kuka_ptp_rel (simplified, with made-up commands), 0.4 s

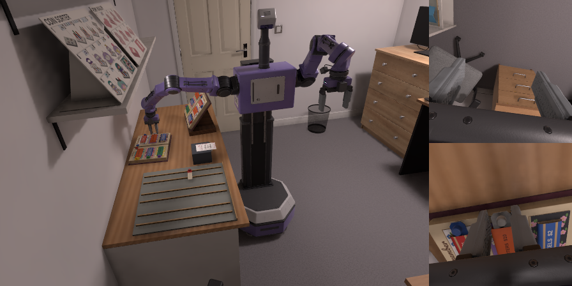R joints 146 73 -105 78 81 -66 -123, -121 -719 44, 0 0 -100, 7 100 0, 30. L joints 144 -4 15 54 30 -109 49, 589 139 410, 0 0 -100, 0 100 0, 94. Torso joints 739. Base. Camera 1563 -453 884, -86 7 -51, 13 99 -8

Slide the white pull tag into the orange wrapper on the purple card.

R: PTP_REL {A1 -0.03, A2 -0.16, A3 0.01, A4 -0.03, A5 -0.13, A6 -0.17, A7 0.27}
R: GRIP(49.9)
L: PTP_REL {A1 -0.05, A2 -0.03, A3 0.00, A4 -0.07, A5 0.01, A6 -0.03, A7 0.03}
